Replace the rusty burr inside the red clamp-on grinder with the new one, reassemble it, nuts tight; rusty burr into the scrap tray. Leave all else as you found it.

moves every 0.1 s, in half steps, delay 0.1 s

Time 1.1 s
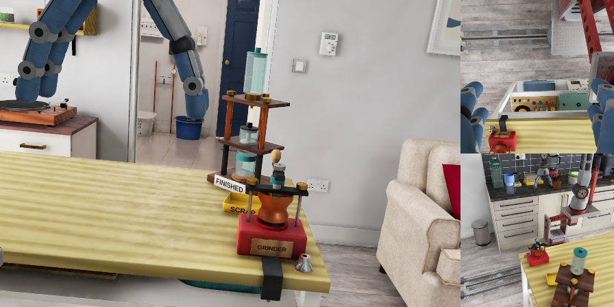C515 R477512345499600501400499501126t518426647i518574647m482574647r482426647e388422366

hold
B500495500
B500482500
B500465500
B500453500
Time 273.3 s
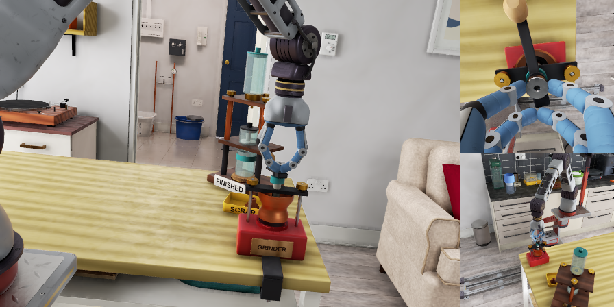C515 R533560462500600500599500489023t518481646i518519647m482507643r482493642e471447410

R499498496t500499500i500501500m500501500r500499500
R501498496t500498500i500502500m500502500r500498500
R501496496t500494500i500505500m500509501r500491501
R501496496i500506500m500514503r500487503
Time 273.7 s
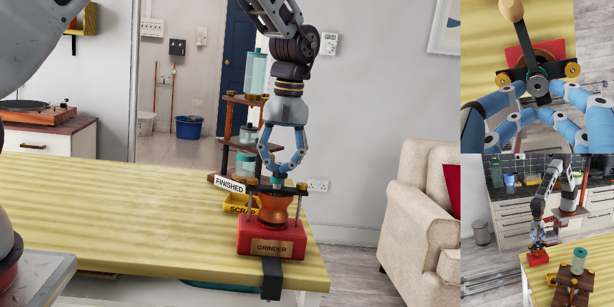C515 R533560461500600500599500486026t518480646i518522647m482508643r482492643e471446410

R514496497i500503500m500514503r500487503
R530500502t500499500m500510503r500490503
R532500531m500506501
R523500564r500496501
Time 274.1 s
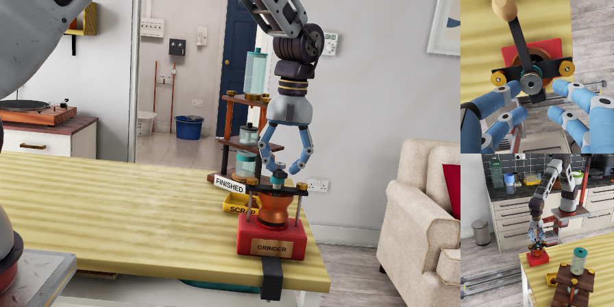C515 R535559461500600500599500486039t518471647i518526647m482522646r482478646e472447410

R502502578t500508499
R479502565502502499500
R463502533t500501500r500508499
R453500487
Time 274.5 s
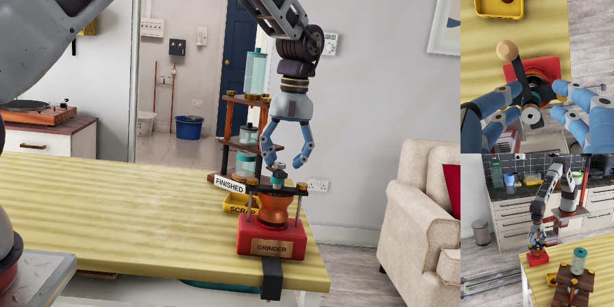C515 R535559475500600500599500486035t518475647i518526647m482525646r482473647e472452417

R460498447m500501501r500501500
R475502420
R498502418m500489499
R521502433m500495499
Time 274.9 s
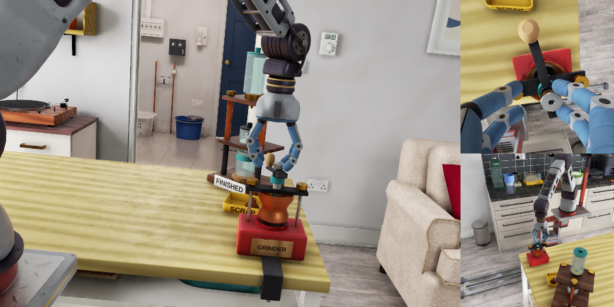C515 R529559464501600501599499486043t518475647i518534648m482528647r482475647e468445409

R537502472i500490498m500498499
R547500513i500496499
R539502554i500499500m500501500
R524500579
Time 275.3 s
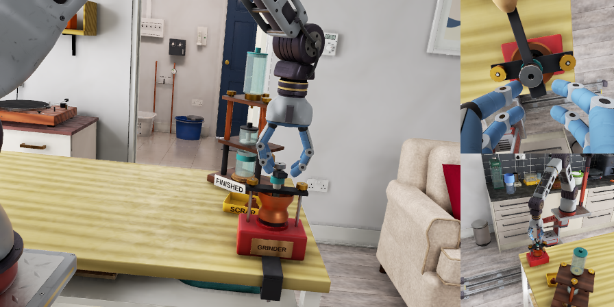C515 R535559459500600500599500486035t518474647i518525647m482525646r482475647e472447409

R502502582
R478500563
R462502531r500508499
R455500487r500503500
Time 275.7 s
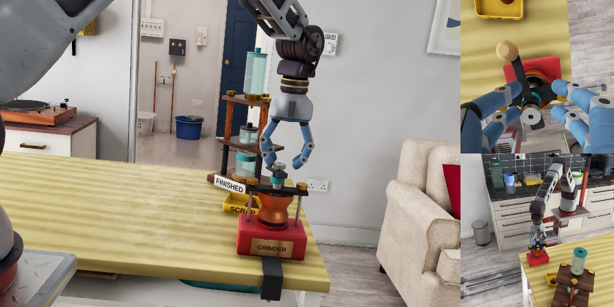C515 R535560475500600500599500486035t518475647i518525647m482525646r482473647e472452417

R461498446r500501500
R475502420
R496502418m500490499
R520502431i500497499
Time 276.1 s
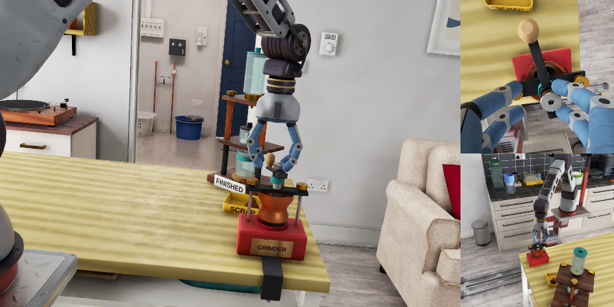C515 R529559464501600501599499486043t518475647i518534648m482528647r482475647e468445409

R537502472i500490498m500499500
R548500515i500496499
R539500554i500499500
R523500577
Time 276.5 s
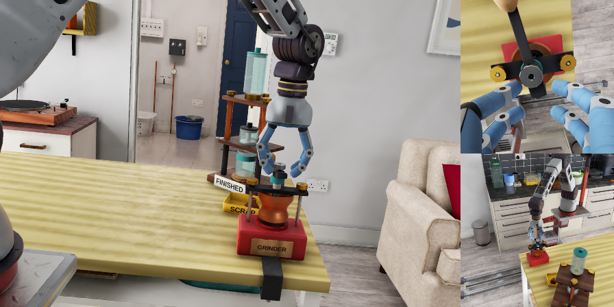C515 R536560460499600500599501486039t518470648i518525646m482525647r482475647e473449411

R502502582
R479500565
R464502530r500507499
R454500485
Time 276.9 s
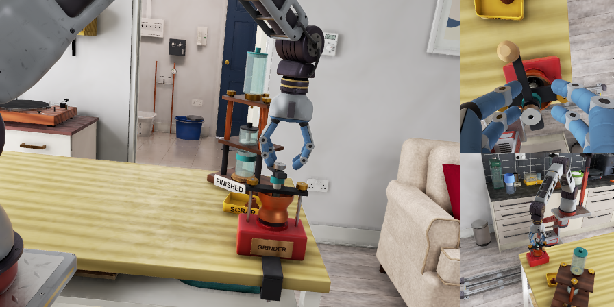C515 R536560474500600500599500486035t518475647i518525647m482525647r482472647e474453417

R461498446r500501500
R474502422
R498502418m500490498
R520502431m500495499
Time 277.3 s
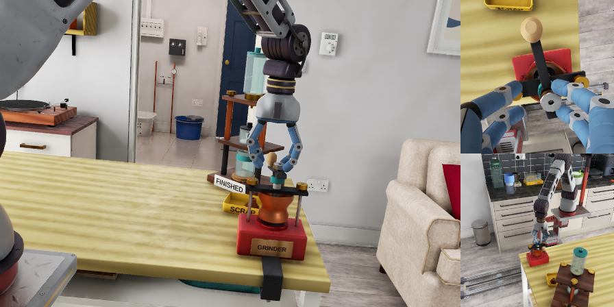C515 R529559464501600501599499486043t518475647i518533648m482528647r482475647e468445409

R536502470i500491498m500499500
R546500515i500497499
R539500554
R523500577
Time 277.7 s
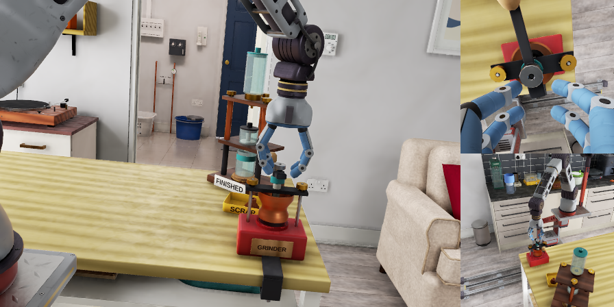C515 R536560460499600500599501486039t518470648i518525646m482525647r482475647e473449411

R504502582
R479500565
R462502531r500507499
R452500485
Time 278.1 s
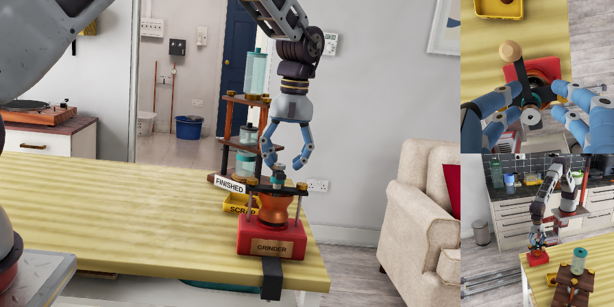C515 R536560474500600500599500486034t518475647i518525646m482525647r482472647e474453417

R461498446
R476502421m500496499
R498502418m500489498
R520502431i500498500m500495499
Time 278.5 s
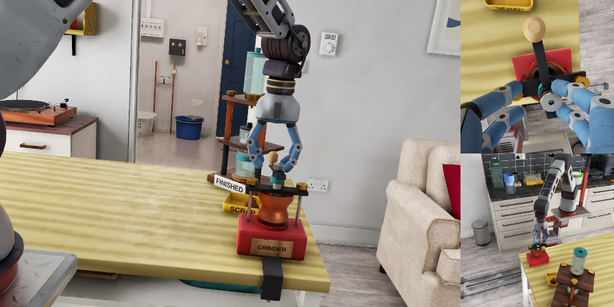C515 R529560466501600501599499486037t518475647i518528647m482529647r482475647e469446412

R536500470i500491499m500499500
R546500515
R539502554i500499500
R525500576
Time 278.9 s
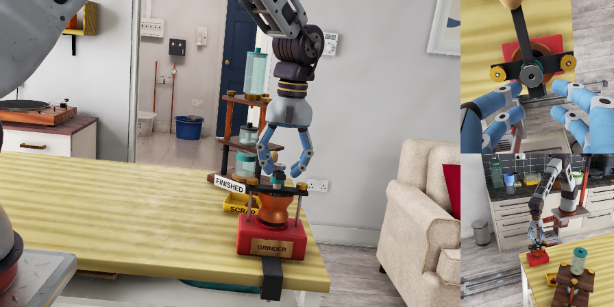C515 R536560460499600500599501486039t518470647i518525647m482525647r482475647e473449411

R503502580
R479500565
R462502531
R453500487
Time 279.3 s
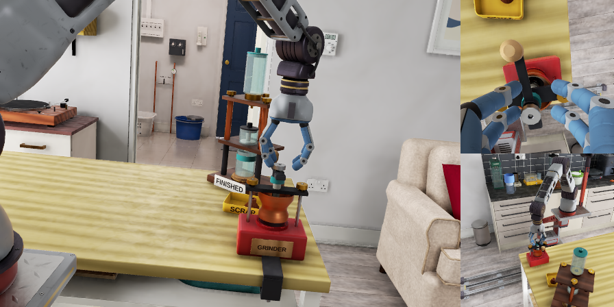C515 R536560474500600500599500486034t518475647i518525647m482525647r482472647e474453417

R461498446
R476502421
R498502430m500490498
R521502458
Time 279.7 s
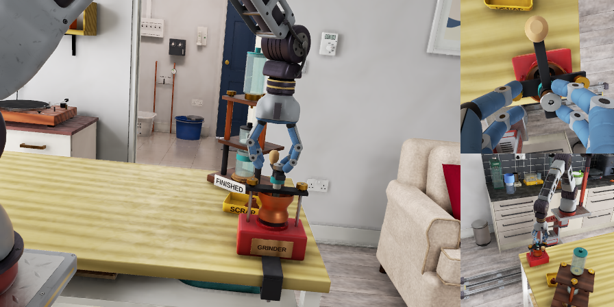C515 R529560464501600501599499486042t518475647i518533648m482527647r482475647e469445410

R524502483i500491498m500499500
hold
Ri500499500
hold
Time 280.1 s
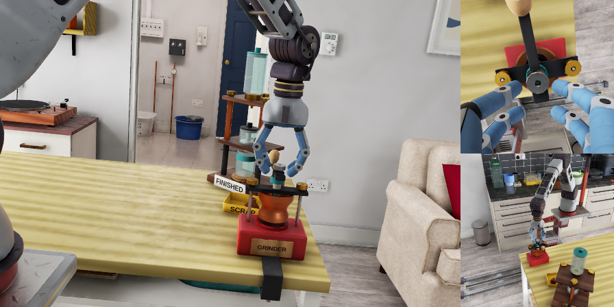C515 R532560461500600500599500485034t518475647i518525646m482526647r482475647e470446409

R503500501
R517500500500496500500
R534500505500490500500
R533500533500486500500
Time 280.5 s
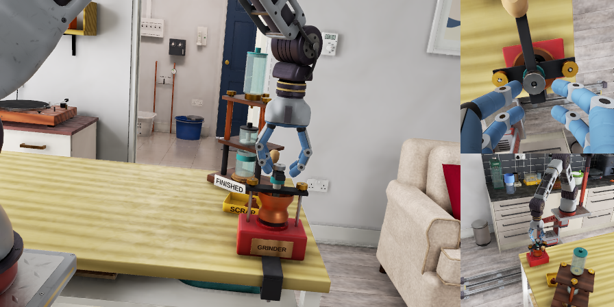C515 R534560461500600500599500487036t518474647i518526647m482526647r482475647e471447409

R519500570500486500500
R494502579499488498500t501508498
R469500562500488500500
R458502524502488499500t500501500
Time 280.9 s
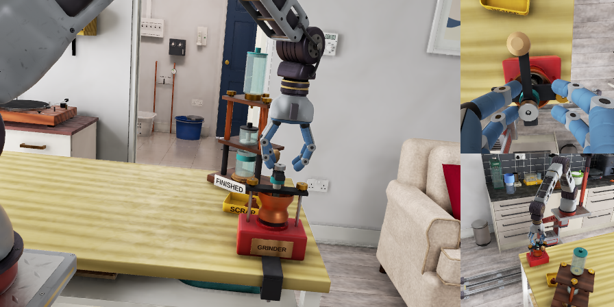C515 R535560474500600499600500499034t519475646i518526647m482526647r482472647e473453417

R455500480502486499500t500499500
R469498439500486500500
R491502416498486501500
R519502417500488500500m500489498
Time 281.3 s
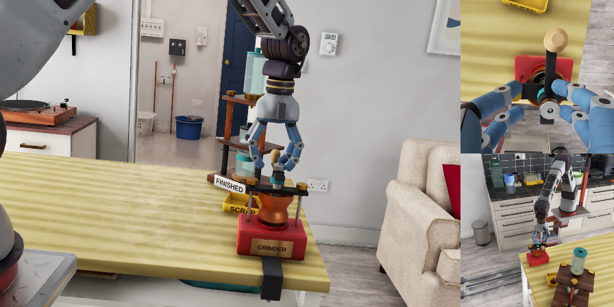C515 R529560465500600501600500509036t519474646i518527647m482530647r482475647e469446411

R539502437498488501500
R549500465496490501500i500493499m500498500
R542500527498490501500i500495499
R519500565500488500500i500498499m500501500
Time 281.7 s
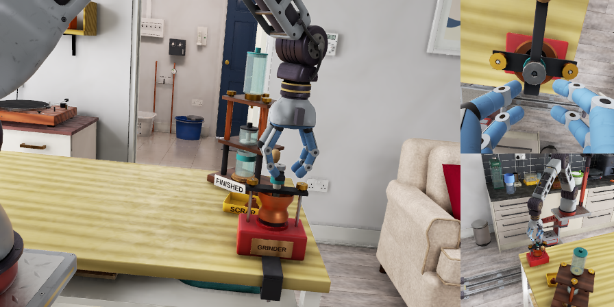C515 R537560460500600500598500518037t518472647i518526647m482525647r482475647e473448410

R497500582500488500500t500502500
R475500566501488497500t501508499
R461502527500488500500i500501500
R466500512502492499500t500501500
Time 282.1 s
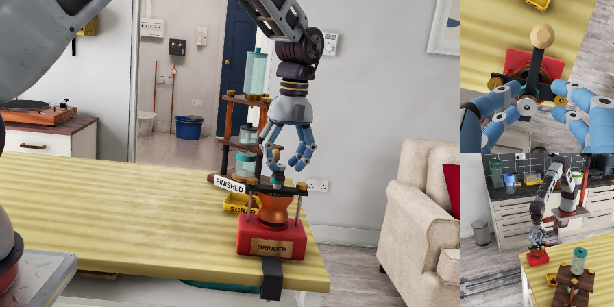C515 R533560471500600500596500528034t519475646i518525646m482526646r482472647e472451415

R487506494t500501500i500500501m500499500
R499504492t500504500i500496500m500496500r500504499
R501506497t500507500i500492500m500492500r500507500
Rt500510500i500490500m500490500r500510500
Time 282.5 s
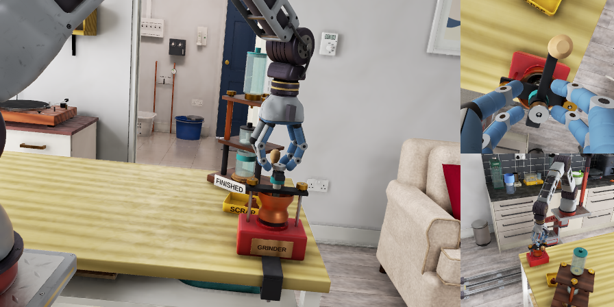C515 R532561471500600500596500529031t519477646i518524647m482524646r482476647e471450415

Rt500511500i500489500m500488500r500511500
Rt500504498i500494497m500493497r500506497
Rt500511494i500481491m500478490r500521490
Rt500520487i500469480m500463477r500535478
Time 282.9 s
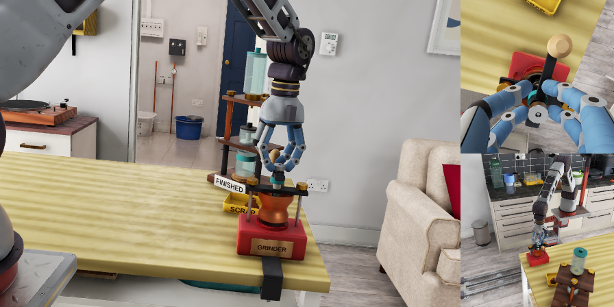C515 R532561471500600500596500529006t519488644i518510644m482520647r482482646e471450415

Rt500523485i500467477m500457472r500541473
Rt500517490i500476484m500459475r500539476
Rt500510494i500486491m500467482r500531483
Rt500503498i500495497m500475489r500522490
R500498500500504500500t500496501i500504502m500484494r500513495
R502498499500516500500t500490503i500513505m500495498r500503499
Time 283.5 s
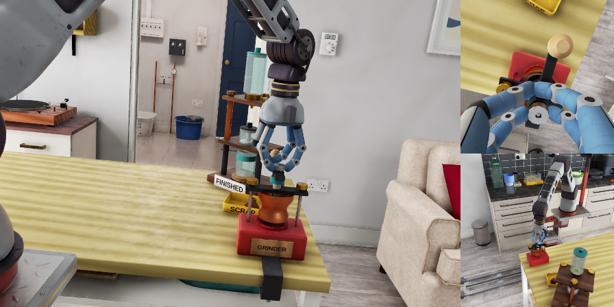C515 R532561471500600500596500528000t519491642i518504640m482519646r482483645e472450415

R504498501500528500500t500488504i500515506m500497499r500501500
R504500501500532500500t500499500i500502500m500486495r500512495
R504500501500532500500t500516492i500479488m500468484r500529485
R504500499500534500500t500528484i500463475m500456472r500541473
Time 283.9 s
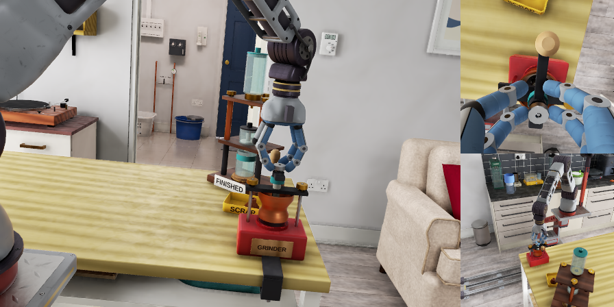C515 R533561471500600500600500508005t519488643i518509642m482520646r482482645e472451415

R506498498500534500500t500522487i500470480r500541474
R504498501500534500500t500513493i500483490m500461478r500536479
R505498502502532499500t500506497i500492496m500470486r500527487
R503498503502524499500t499500500i500500501m500479492r500519492
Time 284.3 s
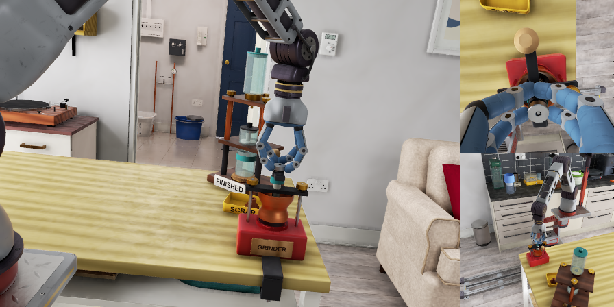C515 R534562470500600500599500485000t519492641i518502639m482518645r482483645e473451415

R504498505500516500500t500493502i500509504m500489496r500509497
R504498505500512500500t500487505i500517507m500498500r500500501
R504498505502512499500t500490503i500514505m500496499r500503499
R501498504502512499500t500507497i500491496m500478491r500522491
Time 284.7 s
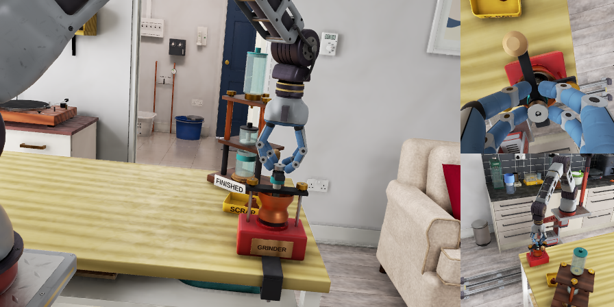C515 R534561471500600500597500476018t519481645i518515645m482520646r482481646e473451415

R503500501500514500500t500524488i500469481m500462479r500538479
R502500499500520500500t500527485i500464476m500457473r500542473
R504500499500528500500t500517491i500477485m500458474r500540475
R504500499500532500500t500509495i500487493m500466481r500532482
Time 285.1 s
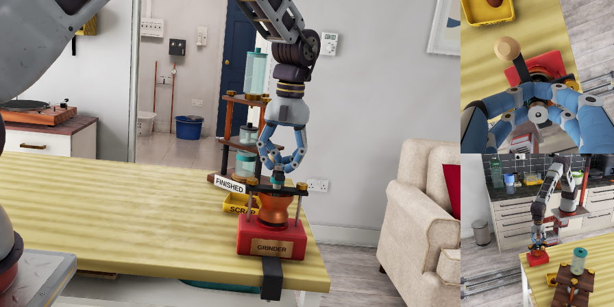C515 R535561470500600500593500462000t518493640i518502638m482518646r482483645e473451415

R506500498500534500500t500502499i500496499m500475488r500524489
R506498498500534500500t500495502i500504503m500484494r500514495
R500500500500500500500t500489504i500514506m500494498r500505499
Rt500488504i500517506m500498499r500501499
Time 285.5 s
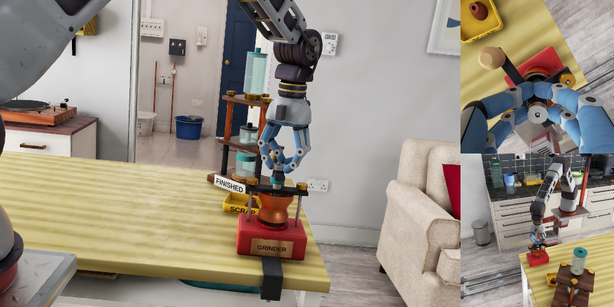C515 R536561470500600500586500449002t518488642i518506641m482518646r482482646e473452415

Rt500491503i500513504r500502499
Rt500497502i500506502m500497499
Ri500501501
Rt500503500i500497500m500495499r500504499
Rt500508497i500489496m500488496r500511496
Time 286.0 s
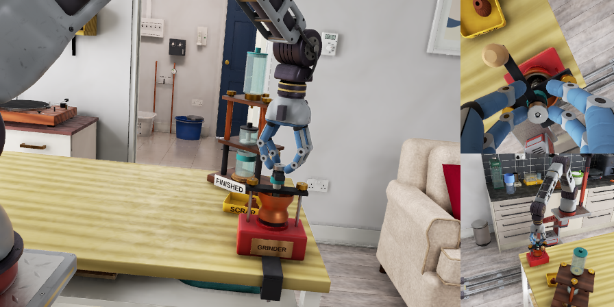C515 R535561470500600500588500452023t518480646i518519646m482520646r482481646e473452415

R500500500t500504499i500495498m500492498r500507498
R500498500t500495501i500505501m500501500r500499500
Rt500489503i500514503m500506501r500494501
Rt500490502i500513503m500507501r500493501
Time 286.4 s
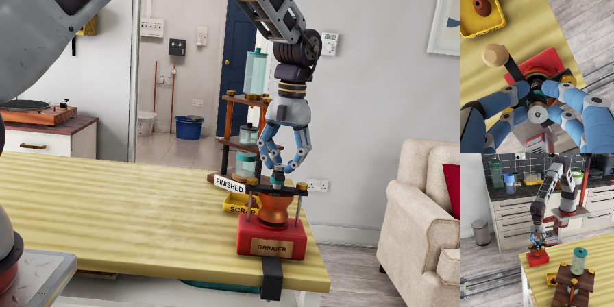C515 R535561470500600500588500452018t518482645i518516644m482520646r482480646e473452415

Rt500495501i500507502r500494501
Rm500503500
R500498500t500498500i500502500m500502500r500497500
R500486500t500495500i500505500m500505500r500495500
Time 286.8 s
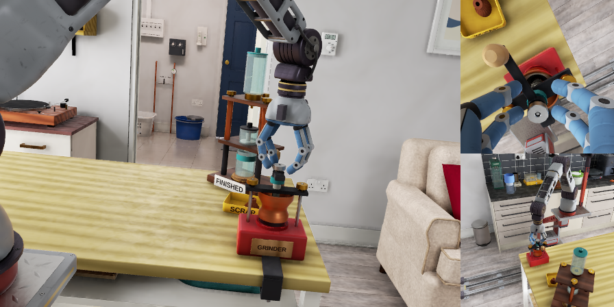C515 R535561470500600500588500452035t518474647i518525647m482526647r482474647e473451415

R500472500t500492500i500509500m500508500r500492500
R499452498t500490500i500511500m500511500r500490500
R497438497t500492500i500509500r500491500
R491424493
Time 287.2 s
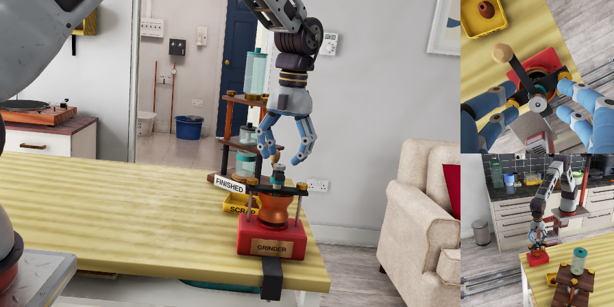C515 R535554470500600500588500452053t518465647i518534647m482534647r482466647e472450414

R482420485r500497500
R472422474
R464432466
R459442462
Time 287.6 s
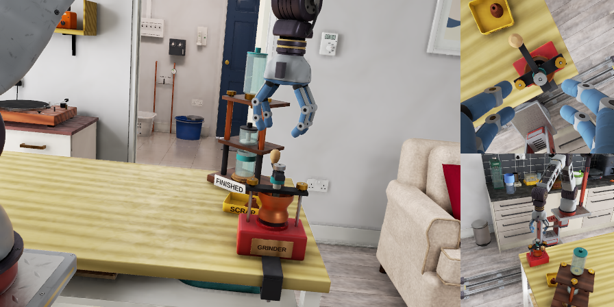C515 R531538466500600500588500452059t518462646i518538647m482538647r482462647e465443408

R457452462
R463462467
R471472472
R480480480
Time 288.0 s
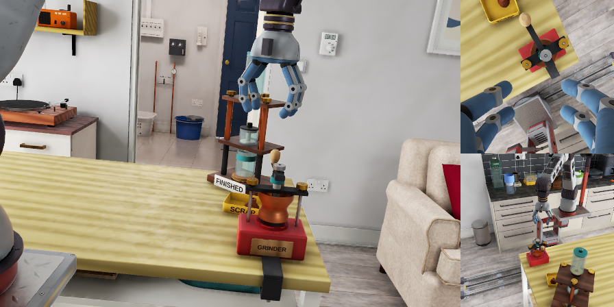C515 R522528459500600500588500452059t518462646i518538647m482538647r482462647e455434398

R487488488
R494494496
R497498499
hold
